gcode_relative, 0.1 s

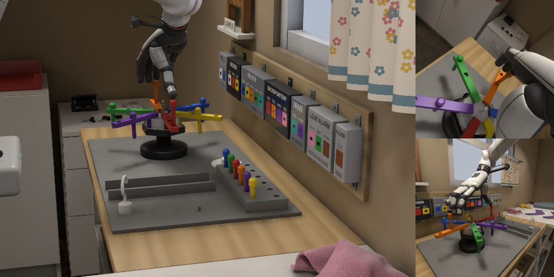R 550 11 182, 0 -4 -100, -15 99 -4, 136, tips 21 -53 149, 30 185 147, 6 185 148, -18 187 142, -44 179 116. Base. Camera 243 -1760 583, 23 93 -28, 97 -24 0

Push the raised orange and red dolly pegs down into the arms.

G91 G1 X-0.8 Y-2.4 Z-0.5
